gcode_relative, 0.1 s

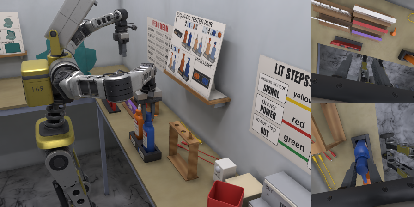R 364 -252 199, 0 0 -100, -100 -3 0, 26. L 388 253 352, 1 0 -100, 7 -100 0, 48. Base. Camera -17 -1375 793, 31 86 -41, 94 -35 0

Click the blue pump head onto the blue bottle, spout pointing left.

T1 G91 G1 X0.2 Y0.3 Z2.5 A0.0 B0.0 C0.0 S12.7
